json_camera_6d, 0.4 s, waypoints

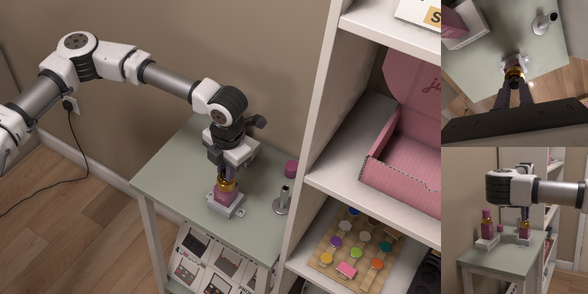R 13 59 1182, -1 63 78, 69 57 -46, 18. Camera 1095, 0 -63 -77
{"arm": {"position": [0.013, 0.059, 1.182], "rotation": [0.727, -0.529, 0.438, 0.687, 0.566, -0.455], "gripper": 0.018}}

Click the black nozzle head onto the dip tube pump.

{"arm": {"position": [0.013, 0.060, 1.182], "rotation": [0.726, -0.529, 0.438, 0.687, 0.567, -0.455], "gripper": 0.037}}
